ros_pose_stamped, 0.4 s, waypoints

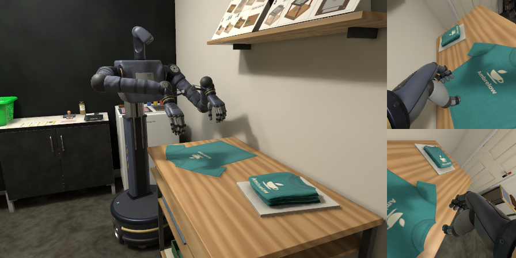R 650 -77 982, 0 1 -100, 100 -6 0, 50, tips 15 14 125, 21 79 125, 4 80 125, -12 80 122, -28 82 109. L 595 194 993, 0 0 -100, -100 5 0, 50, tips 15 -14 125, 21 -80 125, 4 -80 125, -12 -80 122, -28 -82 109. Base. Camera 1651 -671 1300, -80 55 -26, 57 82 -1
right_pose: {position: {x: 0.6504, y: -0.0768, z: 0.9817}, orientation: {x: -0.729, y: -0.684, z: -0.002, w: 0.002}}
right_gripper: {position: 0.0503}
right_thumb: {thumb_x: 0.0149, thumb_y: 0.0143, thumb_z: 0.1245}
right_index: {index_x: 0.0210, index_y: 0.0795, index_z: 0.1253}
right_middle: {middle_x: 0.0041, middle_y: 0.0798, middle_z: 0.1254}
right_ring: {ring_x: -0.0124, ring_y: 0.0798, ring_z: 0.1217}
right_little: {little_x: -0.0278, little_y: 0.0820, little_z: 0.1095}
left_pose: {position: {x: 0.5952, y: 0.1938, z: 0.9927}, orientation: {x: 0.689, y: -0.725, z: 0.000, w: 0.001}}
left_gripper: {position: 0.0503}
left_thumb: {thumb_x: 0.0151, thumb_y: -0.0143, thumb_z: 0.1245}
left_index: {index_x: 0.0210, index_y: -0.0795, index_z: 0.1253}
left_middle: {middle_x: 0.0041, middle_y: -0.0797, middle_z: 0.1253}
left_ring: {ring_x: -0.0124, ring_y: -0.0801, ring_z: 0.1217}
left_little: {little_x: -0.0278, little_y: -0.0820, little_z: 0.1095}
base: {forward: 0.0000, left: 0.0000, turn_left: 0.000}

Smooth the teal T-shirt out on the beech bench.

right_pose: {position: {x: 0.6901, y: -0.0561, z: 0.8986}, orientation: {x: -0.726, y: -0.688, z: -0.005, w: -0.004}}
right_thumb: {thumb_x: 0.0151, thumb_y: 0.0140, thumb_z: 0.1245}
right_index: {index_x: 0.0210, index_y: 0.0796, index_z: 0.1253}
right_middle: {middle_x: 0.0041, middle_y: 0.0797, middle_z: 0.1254}
right_ring: {ring_x: -0.0125, ring_y: 0.0796, ring_z: 0.1217}
right_little: {little_x: -0.0274, little_y: 0.0827, little_z: 0.1092}
left_pose: {position: {x: 0.6801, y: 0.2884, z: 0.9165}, orientation: {x: 0.688, y: -0.725, z: 0.002, w: -0.005}}
left_thumb: {thumb_x: 0.0152, thumb_y: -0.0140, thumb_z: 0.1246}
left_index: {index_x: 0.0210, index_y: -0.0797, index_z: 0.1253}
left_ring: {ring_x: -0.0125, ring_y: -0.0800, ring_z: 0.1216}
left_little: {little_x: -0.0274, little_y: -0.0827, little_z: 0.1092}
